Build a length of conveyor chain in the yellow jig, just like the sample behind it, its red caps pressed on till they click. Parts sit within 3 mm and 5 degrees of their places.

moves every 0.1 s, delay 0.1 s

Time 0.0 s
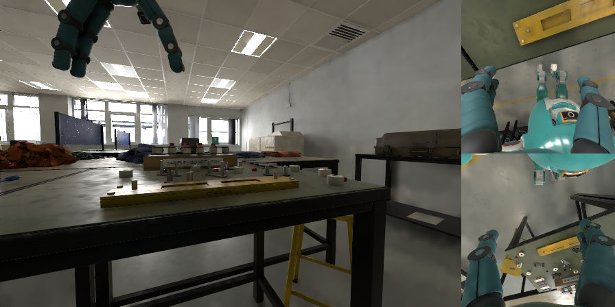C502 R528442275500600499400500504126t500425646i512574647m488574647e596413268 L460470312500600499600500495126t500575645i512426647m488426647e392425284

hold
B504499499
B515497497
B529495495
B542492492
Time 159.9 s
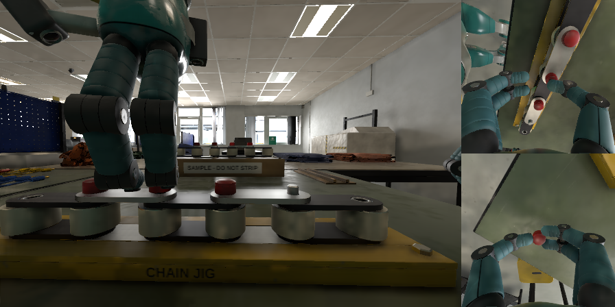C502 R564513288500600500432500574011t500484629i512512630m488513630e628449249 L481507287500600500478500598025t500522629i512480631m488480630e409430298

R438484505e458489565 L500509500
R437487503t500504499i500497499m500496499e451489560 L500508499t500501502
R438489502e447489552 L500505499t500501504
R444492501t500504498i500496498m500495498e447490541 L500498498t500502505
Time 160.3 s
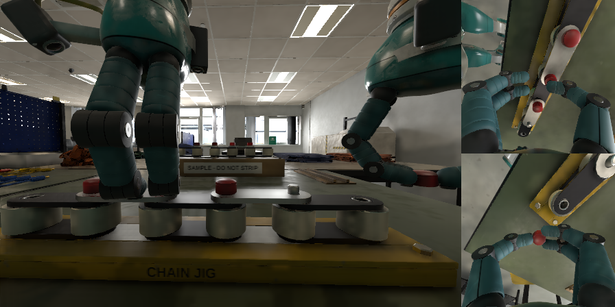C502 R537507290501600500432500574011t500485629i512512630m488513630e611444279 L481508288500600501478499598024t500521626i512480631m488480630e409430298

R451495500e453493531 L499491499t500502505
R462499499m500496498e463495521 L496491506
R473502499t500503499i500497499m500497499 L492493515t500499500
R483504500500500501500t500502499i500498499 L487495524t500499499
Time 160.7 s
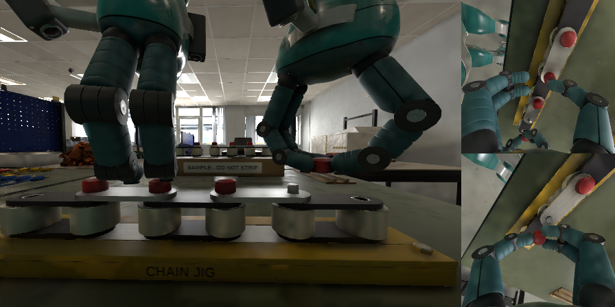C502 R516504290501600500433501574011t500485629i512512630m488512631e590440294 L480505288500600500478500598026t500523631i512480631m488480630e408429297

R491505500 L483495531t500499498
R496503500 L480495537
Rm500498499 L478495541
L479494538
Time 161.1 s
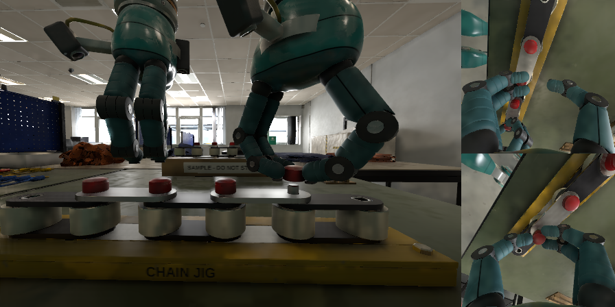C503 R511506290500600500433500574012t500484629i512512630m488513631e585441296 L474503301500600499478501598024t500521630i512480631m488480630e400433295

L481494533e491503495
L486494526
L490495519
L494496511
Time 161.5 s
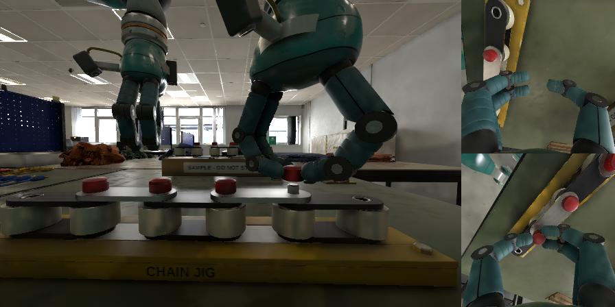C503 R511506290500600500433500574012t500484629i512512630m488513631e585441296 L466500316500600499478501598024t500521629i512480631m488480630e395435293

L497497506
L499498503
hold
hold
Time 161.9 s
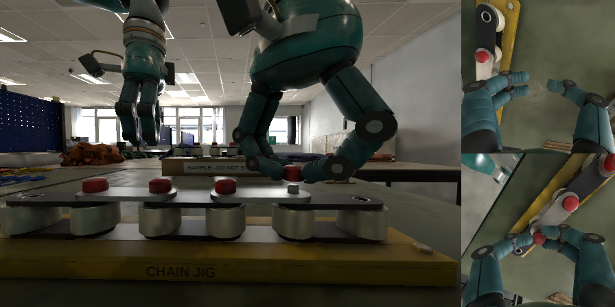C502 R511506290500600500433500574012t500484629i512513630m488513631e585441296 L465499320500600500478500598024t500521629i512480631m488480630e394435293

hold
R500501500499500503500
R500502501498500506500
R501503501
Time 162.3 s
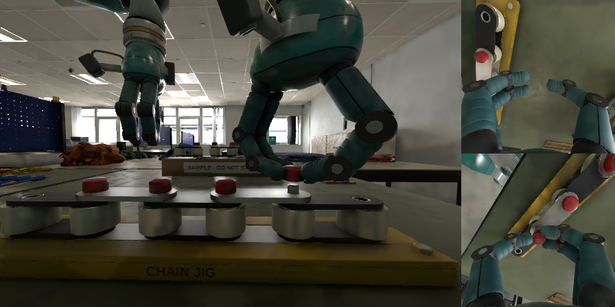C502 R511506290498600500432499574012t500484629i512513630m488513631e586441296 L465499320500600500478500598024t500521629i512480631m488480630e394435293

R500504500499500502500
R500504500
R500504500
R500504500
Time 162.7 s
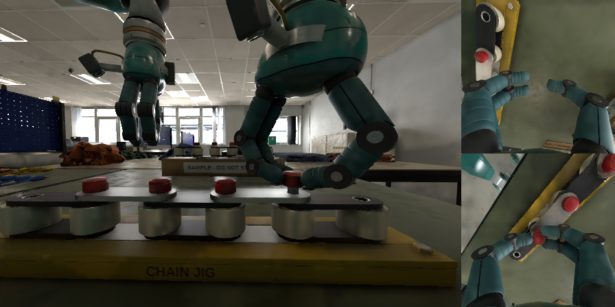C502 R510507291494600498433498574012t500484629i512513630m488513631e589443295 L465499320500600500478500598024t500521629i512480631m488480630e394435293

R500504500m500497499
hold
hold
hold
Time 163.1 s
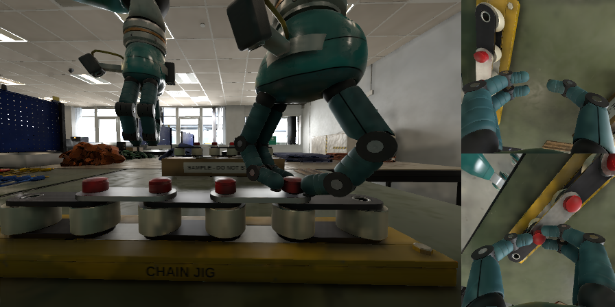C503 R511509291494600498433498574012t500484629i512512630m488513631e589444296 L465499320500600500478500598024t500521629i512480631m488480630e394435293

Rt500501499i500499499m500498499
R500499500t500500499i500499500m500499500
Rt500498500i500502500m500502500
R500498500t500497500i500503500m500503500
